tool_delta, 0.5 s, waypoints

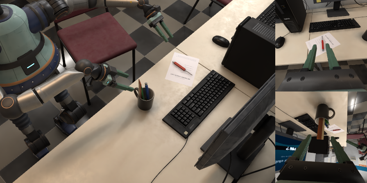R 2 954 707, 73 65 22, -30 2 95, 66. L 210 1029 1062, 63 50 -59, -69 0 -73, 30. Camera 1172, 4 82 57, 100 -4 0

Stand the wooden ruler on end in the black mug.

R486500437500500500500 L500500500
